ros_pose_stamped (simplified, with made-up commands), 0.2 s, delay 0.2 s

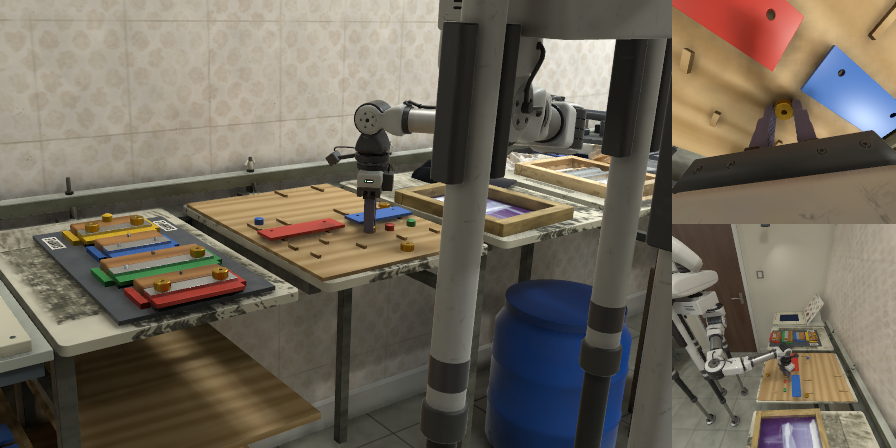R 702 -177 25, 1 -1 -100, 73 -69 1, 25. Base. Camera -467 753 478, 78 -56 -29, -58 -82 3
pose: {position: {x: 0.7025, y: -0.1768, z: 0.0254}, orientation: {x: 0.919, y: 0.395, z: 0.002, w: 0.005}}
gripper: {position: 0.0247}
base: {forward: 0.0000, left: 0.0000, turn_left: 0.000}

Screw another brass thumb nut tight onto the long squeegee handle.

pose: {position: {x: 0.7011, y: -0.1517, z: 0.0801}, orientation: {x: 0.902, y: 0.432, z: 0.002, w: 0.004}}
gripper: {position: 0.0000}
